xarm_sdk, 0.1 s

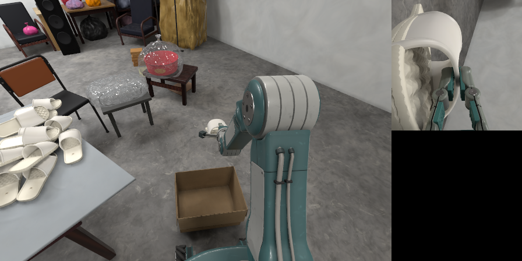R 599 -25 903, 91 -5 -41, 41 -3 91, 5. Base. Head -6 46. Camera 22 146 1484, 69 -7 -72, -10 -99 0
arm.set_servo_cartesian([598.7, -25.3, 902.6, 114.4, -0.4, 86.6])
arm.set_gripper_position(59)
base.move(0.0, 0.0, 0.0)
head.move(-5.7, 45.7)

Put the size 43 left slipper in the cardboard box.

arm.set_servo_cartesian([584.7, 5.8, 850.3, 121.9, -0.3, 90.1])
arm.set_gripper_position(0)
base.move(-0.1, -0.1, 0.0)
